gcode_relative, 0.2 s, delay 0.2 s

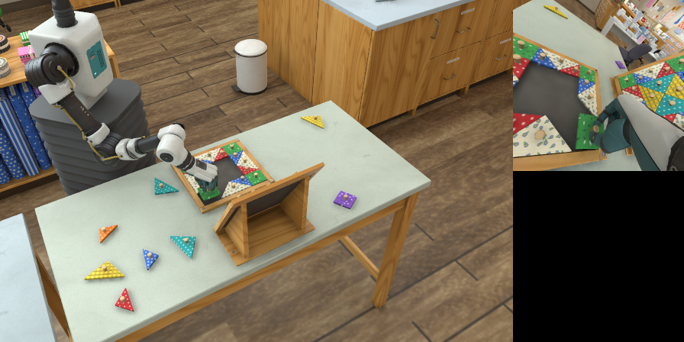R 539 -184 59, 0 0 -100, 93 37 0, 2, tips 15 33 124, 16 57 126, 7 44 66, -10 41 59, -22 40 54. Base. Camera 1073 -1209 1182, -24 70 -68, 95 31 -2

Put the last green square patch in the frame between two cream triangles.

G91 G1 X0.8 Y-0.6 Z-8.7 A0.0 B0.0 C2.1 S0.0
